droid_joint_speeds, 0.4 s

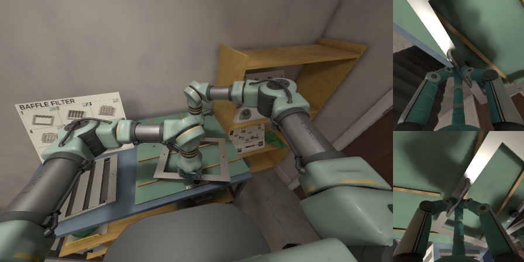R joints 96 18 -107 74 -107 92 41, 585 -99 946, 0 1 -100, -97 25 1, 2, tips 0 -13 146, 4 5 145, -7 5 143. L joints 83 8 -89 112 -134 114 52, 373 -43 944, 0 0 -100, 97 -25 0, 1, tips 0 13 146, 5 -3 145, -5 -3 146. Torso joints 392. Base. Camera 109 -18 1431, 72 -13 -69, -18 -98 0

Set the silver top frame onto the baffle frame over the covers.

[0.01, -0.04, -0.01, -0.02, 0.00, 0.02, -0.02, 0.91, 0.000, 0.000, 0.000, 0.000, 0.000, 0.000, 0.000, 0.000, 0.000, 0.00, 0.04, 0.01, 0.04, 0.00, -0.01, 0.00, 0.88, 0.000, 0.000, 0.000, 0.000, 0.000, 0.000, 0.000, 0.000, 0.000, 0.000, -0.006, 0.166, 0.261]
